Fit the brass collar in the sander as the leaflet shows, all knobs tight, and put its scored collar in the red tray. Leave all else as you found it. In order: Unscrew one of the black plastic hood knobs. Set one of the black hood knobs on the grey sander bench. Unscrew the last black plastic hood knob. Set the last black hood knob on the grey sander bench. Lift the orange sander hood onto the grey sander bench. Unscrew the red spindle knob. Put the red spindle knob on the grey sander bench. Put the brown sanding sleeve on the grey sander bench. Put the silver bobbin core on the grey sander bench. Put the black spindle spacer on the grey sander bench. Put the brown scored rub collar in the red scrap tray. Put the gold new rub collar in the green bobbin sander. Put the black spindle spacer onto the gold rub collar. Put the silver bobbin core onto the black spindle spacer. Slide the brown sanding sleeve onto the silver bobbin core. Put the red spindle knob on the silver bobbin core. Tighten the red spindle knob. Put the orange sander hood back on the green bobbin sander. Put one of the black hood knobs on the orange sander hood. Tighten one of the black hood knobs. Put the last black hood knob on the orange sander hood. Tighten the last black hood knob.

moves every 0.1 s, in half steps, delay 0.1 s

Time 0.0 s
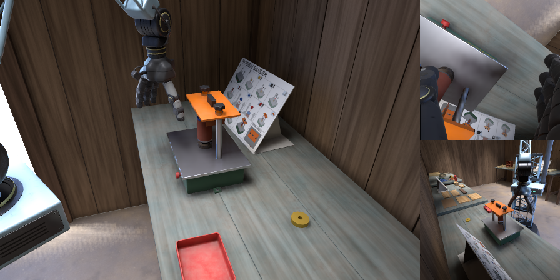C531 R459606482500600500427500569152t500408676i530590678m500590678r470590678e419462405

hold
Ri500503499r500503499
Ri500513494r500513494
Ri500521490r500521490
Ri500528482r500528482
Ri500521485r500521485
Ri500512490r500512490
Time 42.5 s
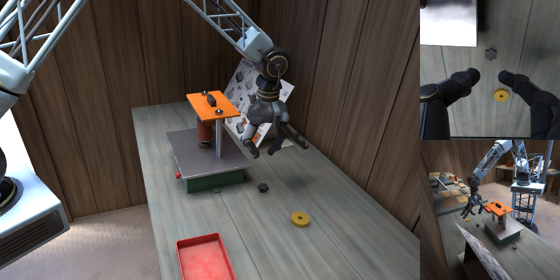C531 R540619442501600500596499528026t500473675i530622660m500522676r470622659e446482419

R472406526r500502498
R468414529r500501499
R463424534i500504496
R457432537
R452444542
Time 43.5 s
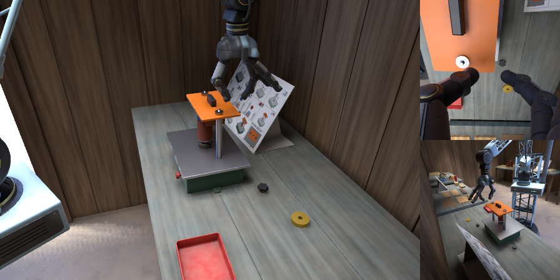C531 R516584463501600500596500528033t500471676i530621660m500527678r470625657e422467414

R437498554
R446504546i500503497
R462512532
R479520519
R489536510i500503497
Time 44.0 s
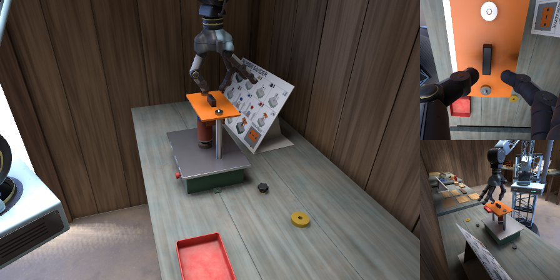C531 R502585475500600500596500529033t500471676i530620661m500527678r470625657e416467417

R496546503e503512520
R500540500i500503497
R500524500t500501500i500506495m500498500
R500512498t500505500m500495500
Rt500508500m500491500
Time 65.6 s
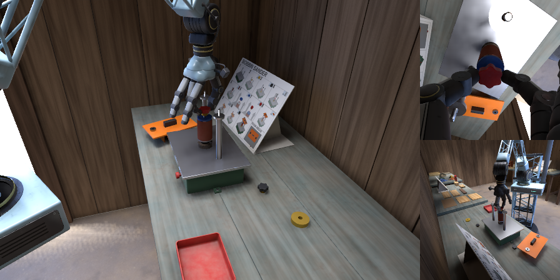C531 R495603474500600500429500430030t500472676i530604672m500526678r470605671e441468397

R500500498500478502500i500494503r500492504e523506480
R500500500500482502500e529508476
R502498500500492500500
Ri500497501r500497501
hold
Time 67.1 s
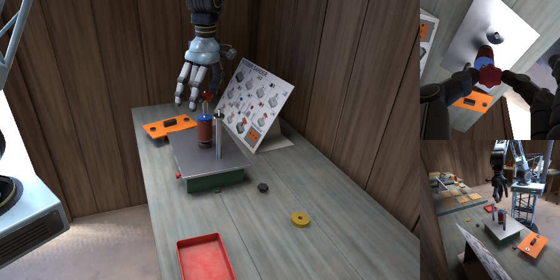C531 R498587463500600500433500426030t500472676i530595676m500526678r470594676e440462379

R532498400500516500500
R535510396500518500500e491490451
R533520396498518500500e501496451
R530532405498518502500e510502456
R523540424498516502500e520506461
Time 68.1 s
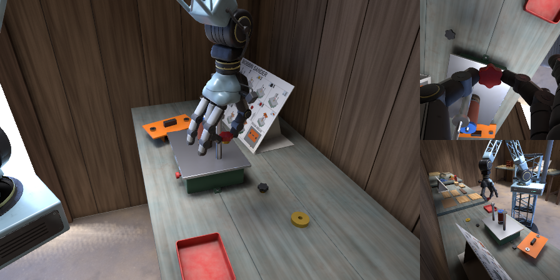C531 R510604424499600500414499448030t500472676i530595676m500526678r470594676e447464363

R498606500500518500500
R498616500500518500500
R500618500500518498500
R498616500500518498500
R498612500500516498500
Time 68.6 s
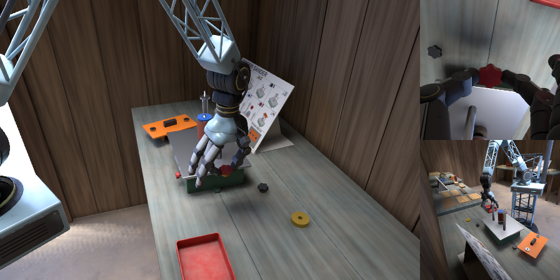C531 R511634424499600499407499463030t500472676i530595676m500526678r470594676e465477372

R498600500500512498500
R498580500500508498500
R500556500
R500534500
R500516500502500498500t500509497m500486496
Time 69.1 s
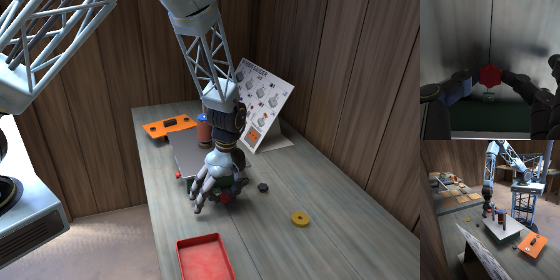C531 R511656424499600499404499471030t500472676i530595676m500526678r470594676e475488381

Rt500501500m500499500
Rt500499500m500501500
R500502500t500499500
Rt500499500
Rt500499500m500501500
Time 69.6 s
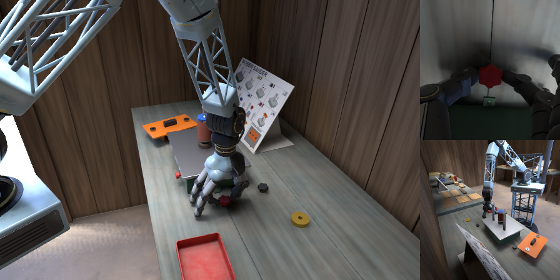C531 R510658424500600500404500471034t500470676i530595676m500528678r470594676e475488381

Rt500495500i500502499m500505500r500502499
Rt500490500i500515492m500509500r500515492
Rt500490500i500520489r500517491
Rt500494500i500520488r500517490
Ri500516489m500502500r500516489
Ri500511491r500514490
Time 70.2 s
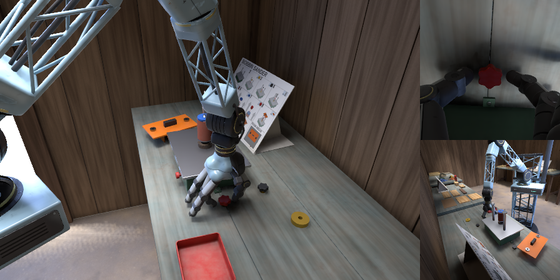C531 R510658424500600500404500471052t500461676i530614665m500537678r470611667e475488381

Rr500511492
Ri500503497
Ri500505496r500502498
Ri500505496
Ri500505496r500502498
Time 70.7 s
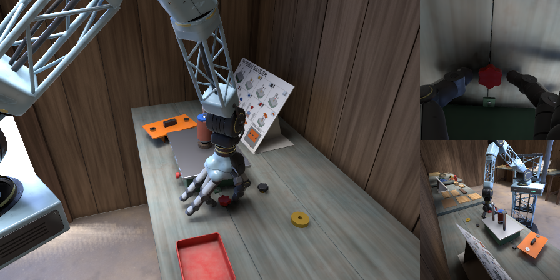C531 R510658424500600500404500471053t500461676i530622659m500537678r470623659e475488381

R500492500t500497500m500503500r500504497
R500478500t500495500m500505500
R500454500r500502498e476472485
R500426500e462456473
R500404502e450448465
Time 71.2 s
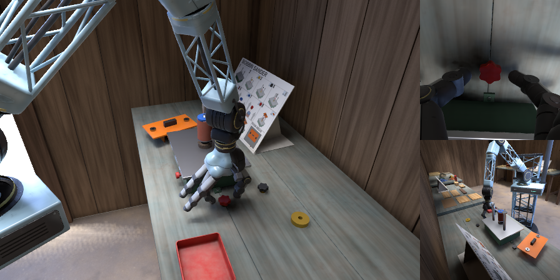C531 R511651424501600500404500471060t500457676i530625657m500541678r470625657e469482378

R499394506
R495390519500506502500
R491388534500514502500
R487392548500522502500
R481396561500534502500
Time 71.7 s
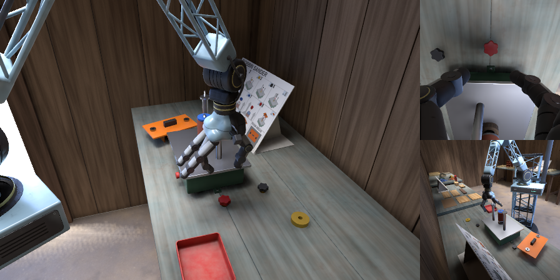C531 R509621429501600500403501478062t500456676i530625657m500541678r470625657e452468372

R478400570500544502500
R477404574498548502500
R477408578498550500500
R476414584500552500500
R474426585500546502500
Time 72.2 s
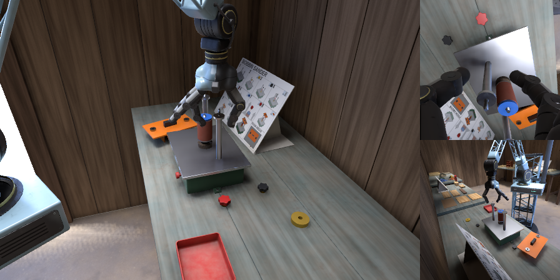C531 R503595449501600500402501520062t500456676i530625657m500541678r470625657e437461379

R475444578500538502500
R480466570500530500500
R482488557500520500500
R485514547500514500500
R489534538502510500500
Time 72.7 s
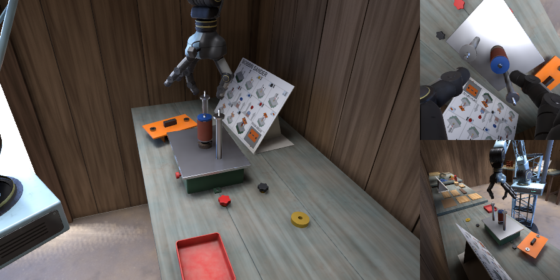C531 R497585467500600499412500548062t500456676i530625657m500541678r470625657e436462388

R490556530502506500500
R493580521
R496592515
R497584507
R498562500
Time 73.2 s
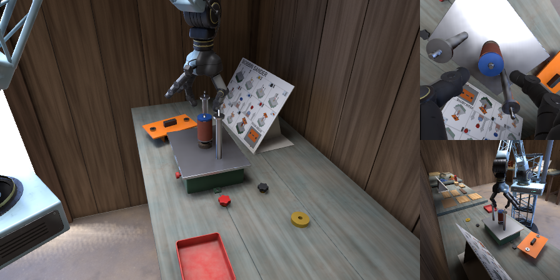C531 R495604474500600500414500552062t500456676i530625657m500541678r470625657e445469396

R500540498
R500522498t500504500m500496500
Rt500507500m500493500
Rt500510500m500490500
R500500500t500502499i500499501m500497499
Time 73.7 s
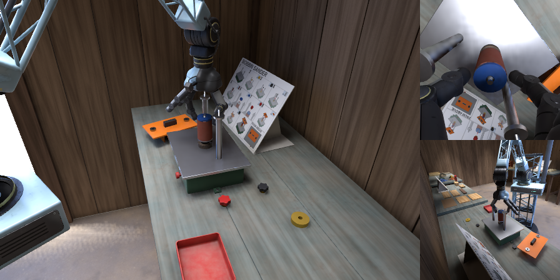C531 R495611474500600500414500551054t500460676i530625657m500537678r470625657e447471398

Rt500506499i500496504m500491498r500496503
Rt500509498i500493506m500485496r500493506
Rt500512497i500493506m500482495r500493506
Ri500492506m500483496r500492506
Rt500513497i500492506m500483496r500492506
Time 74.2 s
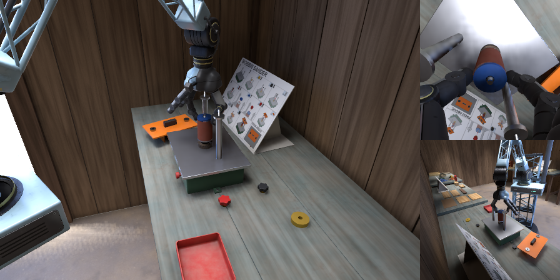C531 R495612474500600500414500551046t500463675i530619662m500533677r470618662e447471398

Ri500492506r500492506
Ri500492505r500492505
Ri500492505m500482495r500492505
Ri500492505r500492505
R500492500t500511497i500492505r500492505
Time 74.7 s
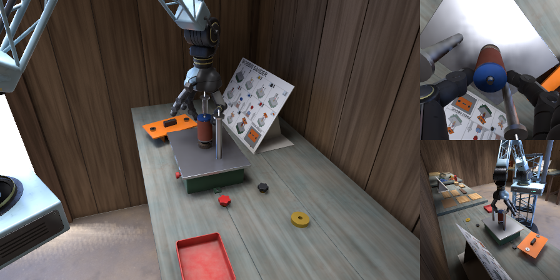C531 R495612474500600500414500551046t500464675i530607670m500534678r470606670e447471398

R500478500i500493504r500492504
R500452500i500496502r500495502
R500424500
R500404498500502500500i500498501r500497501
R502392500500504500500
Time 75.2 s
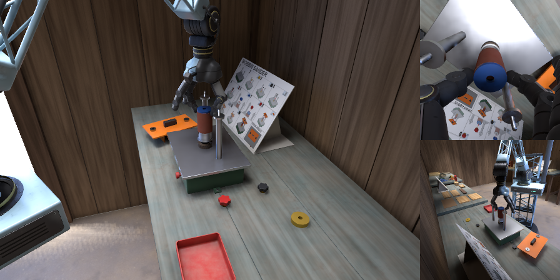C531 R495599474500600500414500552046t500464675i530599675m500534678r470598675e440466393

R506398499498506502500
R514420498498508502500
R527448494498510500500
R537470492500510500500
R549494491500512500500
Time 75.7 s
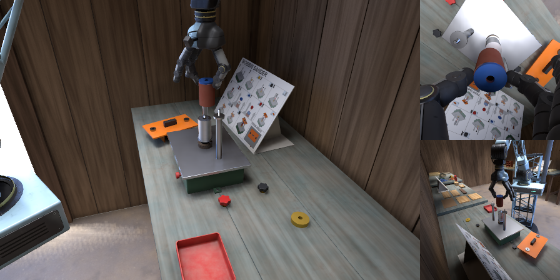C531 R499578473500600500418500557046t500464675i530598675m500534678r470596676e436463389

R565518486500516500500
R579542484500520500500
R588562481500524500500
R592576478500528500500
R590584479500530500500
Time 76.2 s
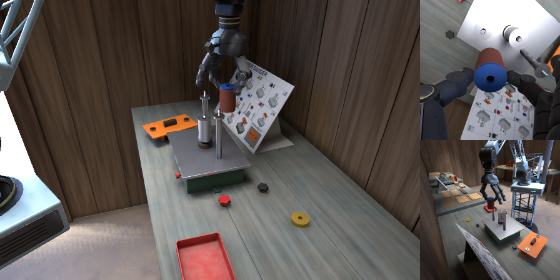C531 R519587469499600500430500572046t500464675i530598675m500534678r470595676e450472393

R582590482500530498500
R572598483500530498500
R563604487502530498500
R555610488502530498500
R543614490500526498500
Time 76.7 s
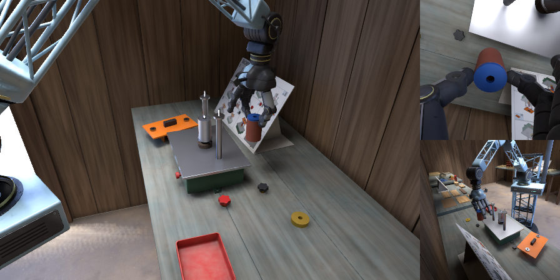C531 R540613464499600500453499588046t500464675i530598675m500534678r470595676e467488400

R531616493499524496500
R518606495501520496500
R506586499502514498500
R500562500
R500538500
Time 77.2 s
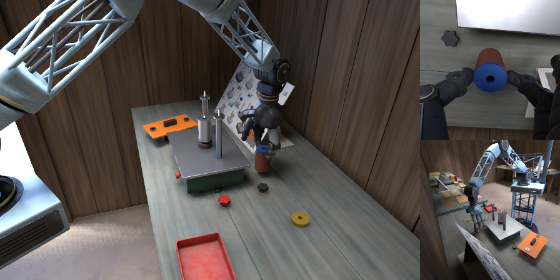C531 R546640463499600500471500596046t500464675i530598675m500534678r470595676e476501407

R498518498t500506499m500491498
R500506500t500500499m500499500
Rt500499500m500501500
R498502500500502500500
R498502500t500499500m500501500
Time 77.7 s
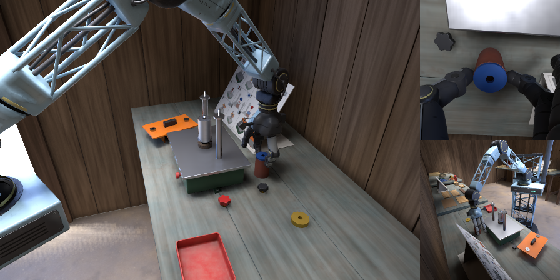C531 R546644463500600500471500596049t500463675i530598675m500535678r470595676e477502407

Rt500499500m500501500
Rt500495500i500502499m500505500r500502499
Rt500493500i500514492m500506500r500515492
Rt500494500i500520487r500520489
Rt500497500i500519487r500520488
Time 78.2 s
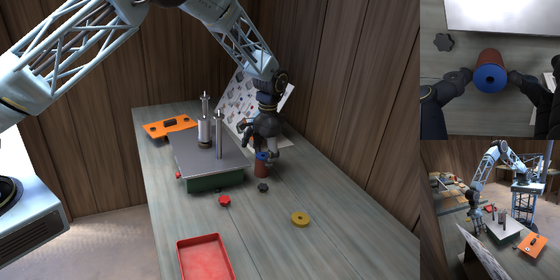C531 R546644463500600500471500596058t500458675i530605672m500540678r470603672e477503407

Ri500512491r500516489
Ri500509493r500510492
Ri500506495r500507494
hold
hold
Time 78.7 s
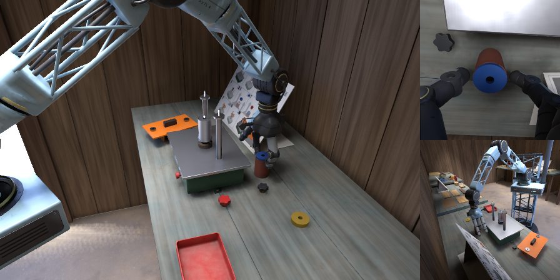C531 R546644463500600500471500596062t500456675i530623658m500541678r470623659e477503407

R500484500t500503500i500502498m500497500
R500464500500498500500t500504500i500502498m500493499
R500436500500494500500t500501500i500503497m500499500
R500414500500490500500t500502500m500497500
R496400501500486500500t500500501i500504496m500501501
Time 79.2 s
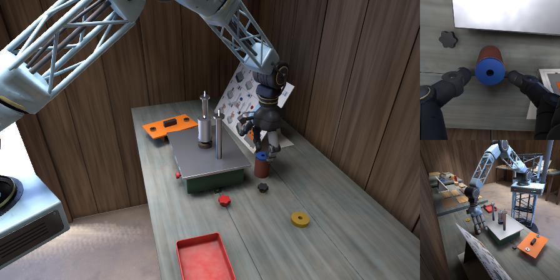C531 R546634463500600500468500595056t500459675i530621660m500538677r470624657e473496404

R486396502500480500500i500505496
R473400506498478500500
R457406508498476502500
R436412516500474502500i500501499
R422416518500472500500
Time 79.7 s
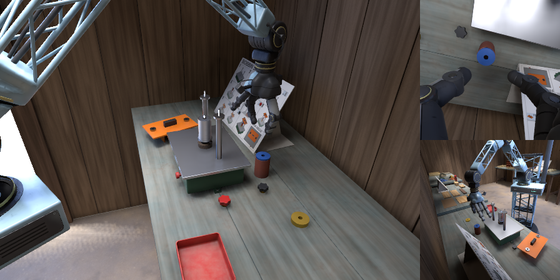C531 R538608465500600500450500587056t500459676i530625656m500538678r470624657e461481397

R408420522498470500500
R400428523498470502500
R400444521498470502500
R406460520500474502500
R420484518500480502500
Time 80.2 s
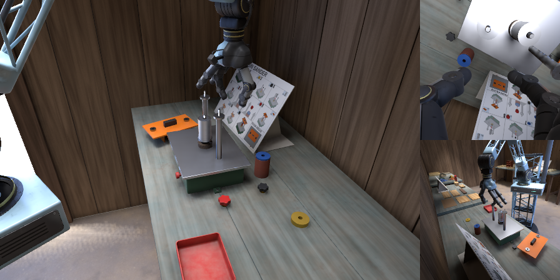C531 R513589470501600500428501569056t500459676i530625657m500538678r470624657e444467392

R434504516498484502500
R447524512498486502500
R459542510500486502500
R471568506500486502500
R478588503500486502500
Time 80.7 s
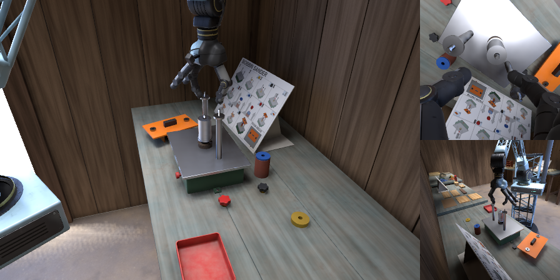C531 R497594473500600500418500558056t500459676i530625657m500538678r470624657e442467394

R488588502500488500500
R496576501
R500554500
R500532500t500502500m500498500
R498512498t500506500m500494500
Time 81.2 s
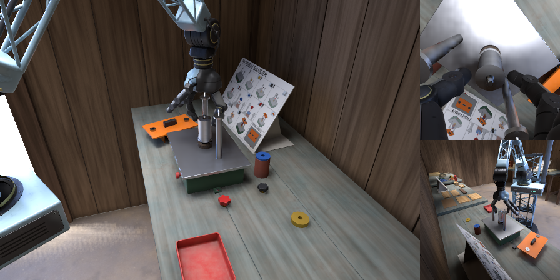C531 R495614474500600499415500552056t500459676i530625657m500538678r470624657e448473399

R500504500t500509500m500491500
Rt500512500m500489500
Rt500504499i500499501m500495499
Rt500508498i500496504m500487496r500498502
Rt500514495i500493506m500476491r500494505
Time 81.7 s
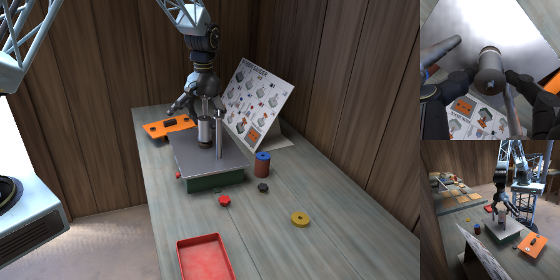C531 R495615474500600500415500552042t500466676i530625657m500532679r470624657e448473399

Rt500519494i500493506m500471489r500490508
Rt500518494i500492506r500491507
Rt500520494i500492506m500471490r500492506
Ri500492506r500492505
Ri500492505r500492505
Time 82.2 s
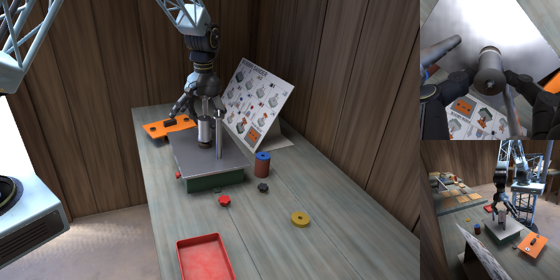C531 R495615474500600500415500552039t500468676i530614666m500529677r470613666e448473399

Rt500519494i500492505r500492505
R500496498i500492505r500492505
R500484498i500492505r500492505
R500468500
R500442500
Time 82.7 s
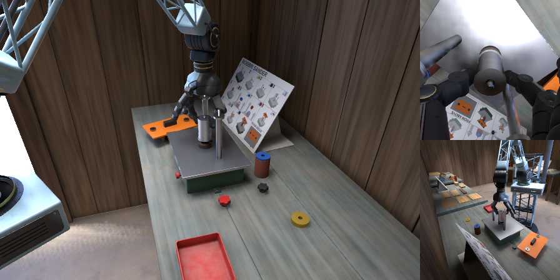C531 R495613474500600500415500552039t500468676i530602673m500530678r470601674e447472398

R500418500
R500396500500498500500
R500386498
R501390494500496500500
R500404486500492500500
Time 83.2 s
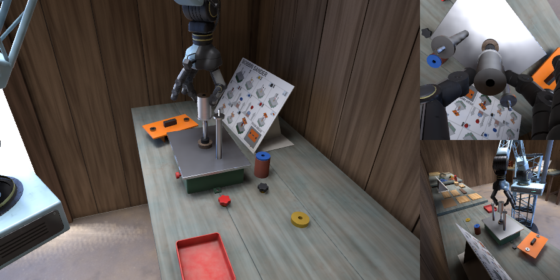C531 R495588474500600500414500551039t500468676i530600675m500530678r470599675e437463390

R501428478498490502500
R499450468498492502500
R500472460500494500500
R499488450500492500500
R498510434498490500500
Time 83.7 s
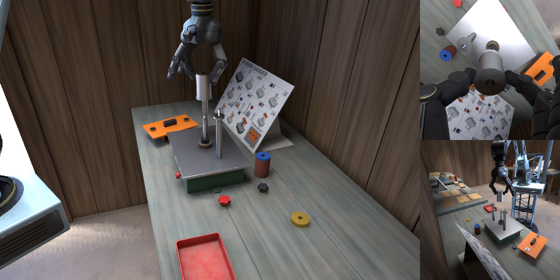C531 R495574465500600500410500544039t500468676i530600675m500530678r470599675e429458382

R498528421498488500500
R499546413500484500500
R498562407500482500500
R498574407500480500500
R497578411498480500500
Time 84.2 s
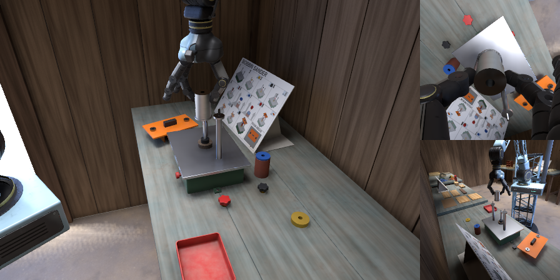C531 R494586443500600500405500530039t500468676i530600675m500530678r470599675e425455374

R496582418498480500500
R497588424500480500500
R496592434500482500500
R498594448500484500500
R499596468500484500500
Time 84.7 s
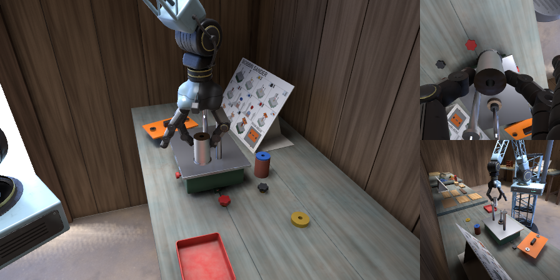C531 R493610422500600500401500512038t500468676i530600675m500529678r470599675e435459371

R499598482500484500500
R497602494498486498500
R498604498500488498500
R498590500500490500500
R500568498500494500500
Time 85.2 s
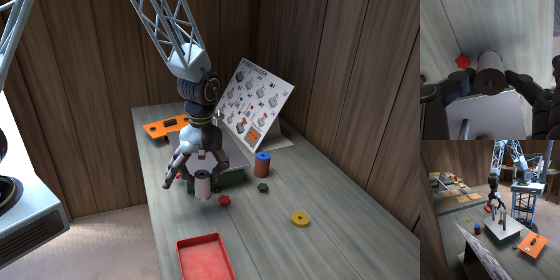C531 R493638419499600500400499499038t500468676i530600675m500529678r470599675e455471378

R498542500
R498524500t500514496m500478493
R500508500500500498500t500505499m500492498
R500502500t500499500m500500501
Rm500501500
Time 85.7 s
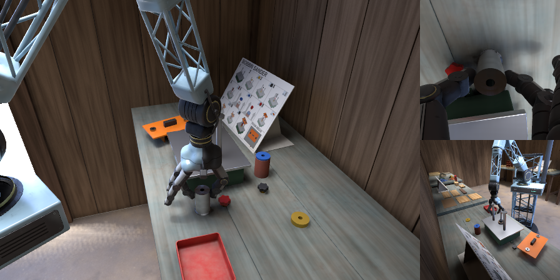C531 R493647419500600500400500497040t500467676i530600675m500530678r470599675e459475381

Rt500499500
R500500500m500501499
Rt500497500m500502500
Rt500493500i500508495m500507500r500508495
Rt500492500i500514491r500515491
